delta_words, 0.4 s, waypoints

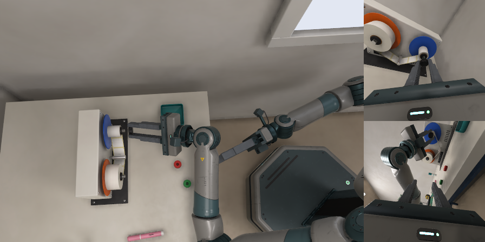R 129 1014 169, -88 -15 -46, -16 99 -1, 52. L -171 972 254, -92 34 19, -4 -56 83, 27. Camera 1096, -1 96 28, 100 1 0

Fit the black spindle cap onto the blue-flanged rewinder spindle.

R right 0 L left 14 near 1 tipaway 0 close 27
